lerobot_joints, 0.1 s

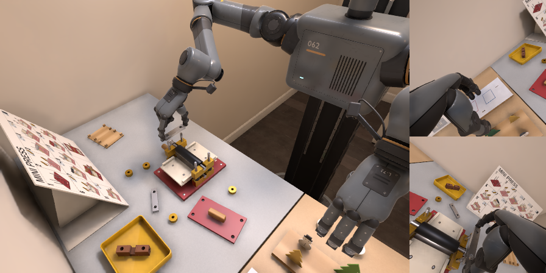R joints 32 96 -44 137 49 -63 72, 513 -294 150, -2 -6 -100, 99 -12 -1, 54, tips 16 -1 124, 28 93 125, 6 45 64, -13 42 57. L joints 78 92 -64 114 -99 65 -134, 536 218 255, 0 -1 -100, -100 0 0, 58, tips 17 -9 124, 27 -84 125, 6 -84 125, -16 -84 121. Torso joints 671. Base. Camera 848 213 666, -50 -53 -68, -71 71 -3
{"right_j1.pos": 31.9, "right_j2.pos": 96.0, "right_j3.pos": -43.6, "right_j4.pos": 136.5, "right_j5.pos": 49.1, "right_j6.pos": -63.0, "right_j7.pos": 71.5, "right_grip.pos": 56, "right_thumb_x.pos": 16.0, "right_thumb_y.pos": -1.3, "right_thumb_z.pos": 123.8, "right_index_x.pos": 27.8, "right_index_y.pos": 93.4, "right_index_z.pos": 125.2, "right_middle_x.pos": 5.6, "right_middle_y.pos": 44.6, "right_middle_z.pos": 63.5, "right_ring_x.pos": -13.5, "right_ring_y.pos": 42.1, "right_ring_z.pos": 56.6, "left_j1.pos": 77.6, "left_j2.pos": 92.1, "left_j3.pos": -64.2, "left_j4.pos": 114.4, "left_j5.pos": -99.3, "left_j6.pos": 65.3, "left_j7.pos": -133.7, "left_grip.pos": 61, "left_thumb_x.pos": 17.2, "left_thumb_y.pos": -9.5, "left_thumb_z.pos": 123.7, "left_index_x.pos": 26.9, "left_index_y.pos": -83.9, "left_index_z.pos": 124.6, "left_middle_x.pos": 5.6, "left_middle_y.pos": -84.2, "left_middle_z.pos": 124.7, "left_ring_x.pos": -15.9, "left_ring_y.pos": -83.8, "left_ring_z.pos": 120.6, "t1.pos": 670.7, "forward.pos": 0.0, "left.pos": 0.0, "turn_left.pos": 0.0}

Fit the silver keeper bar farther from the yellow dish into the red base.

{"right_j1.pos": 31.3, "right_j2.pos": 95.0, "right_j3.pos": -45.3, "right_j4.pos": 136.0, "right_j5.pos": 46.4, "right_j6.pos": -62.4, "right_j7.pos": 72.2, "right_grip.pos": 40, "right_thumb_x.pos": 17.6, "right_thumb_y.pos": 9.5, "right_thumb_z.pos": 124.9, "right_index_x.pos": 27.2, "right_index_y.pos": 81.1, "right_index_z.pos": 125.9, "right_middle_x.pos": 5.6, "right_middle_y.pos": 44.6, "right_middle_z.pos": 63.5, "right_ring_x.pos": -13.2, "right_ring_y.pos": 41.3, "right_ring_z.pos": 57.1, "left_j1.pos": 77.5, "left_j2.pos": 92.1, "left_j3.pos": -64.2, "left_j4.pos": 114.5, "left_j5.pos": -99.3, "left_j6.pos": 65.2, "left_j7.pos": -133.7, "left_grip.pos": 60, "left_thumb_x.pos": 17.4, "left_thumb_y.pos": -8.9, "left_thumb_z.pos": 123.4, "left_index_x.pos": 26.5, "left_index_y.pos": -84.1, "left_index_z.pos": 124.6, "left_middle_x.pos": 5.6, "left_middle_y.pos": -83.4, "left_middle_z.pos": 124.8, "left_ring_x.pos": -15.7, "left_ring_y.pos": -84.0, "left_ring_z.pos": 120.7, "t1.pos": 671.5, "forward.pos": 0.1, "left.pos": 0.0, "turn_left.pos": 0.0}
